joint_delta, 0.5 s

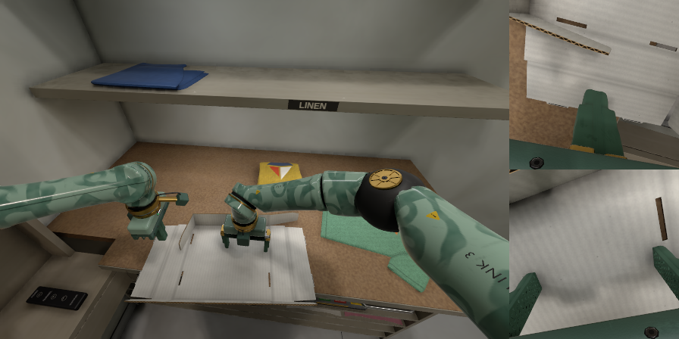R joints 89 -8 -120 65 -105 71 -125, 458 64 15, 0 0 -100, -1 -100 0, 109. L joints 77 61 -88 113 103 -96 -3, 423 293 91, 1 1 -100, -100 -9 -1, 0. Torso joints 338. Base. Head 6 40. Camera 149 8 584, 76 7 -64, 10 -100 0

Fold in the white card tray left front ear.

R495496496490498500502501 L469582483654451510575500 B500500500
